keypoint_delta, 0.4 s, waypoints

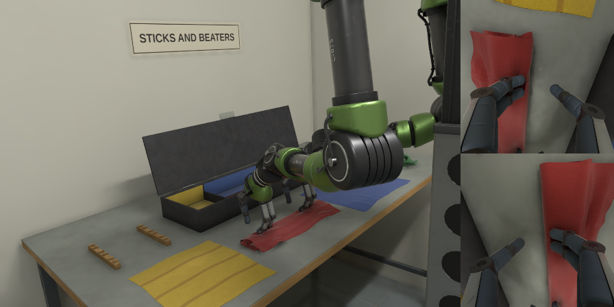R 182 460 1137, -13 98 13, 68 19 -71, 40, tips 0 -29 145, 12 28 146, -12 28 146. L 36 459 999, -13 98 13, -68 -19 71, 40, tips 0 29 145, 12 -28 147, -12 -28 147. Base. Camera 1295, -2 24 97, 100 8 0

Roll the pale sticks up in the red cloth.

R500500500502502498496500504t500500500i500500500m500500500 L500501500497498504503501497t500500500i500499500m500500500 B500500500
